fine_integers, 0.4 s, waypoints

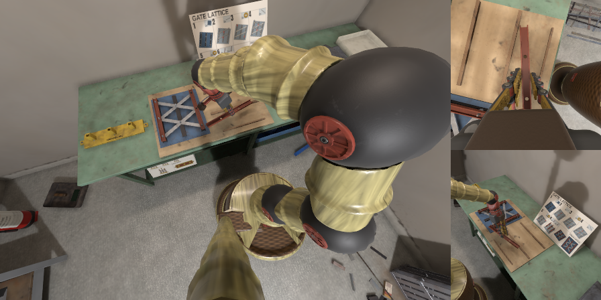R 464 142 108, 18 -31 -93, -85 -53 1, 22. Base. Camera 29 189 711, 36 -2 -93, -6 -100 0
46383,14180,10826,25468,-14153,4695,2162,0,0,0

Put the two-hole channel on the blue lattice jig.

47900,23890,11827,28967,-8446,4651,1576,2,-4,-1
